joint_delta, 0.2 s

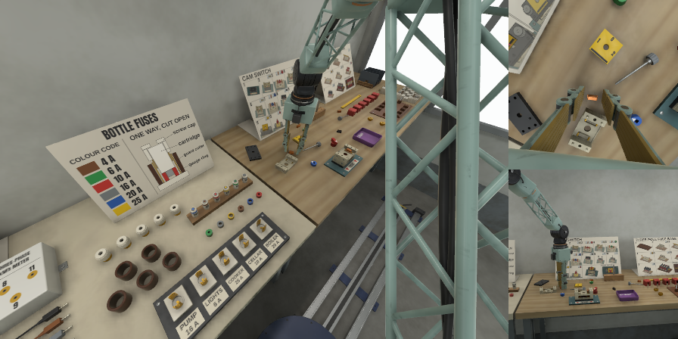R joints -23 39 98 0 43 24, 767 306 31, 0 0 -100, -3 -100 0, 43. Torso joints 22. Base. Camera 55 238 602, 65 24 -72, 35 -94 0

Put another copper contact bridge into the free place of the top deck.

R500500501500498500476 B500500500
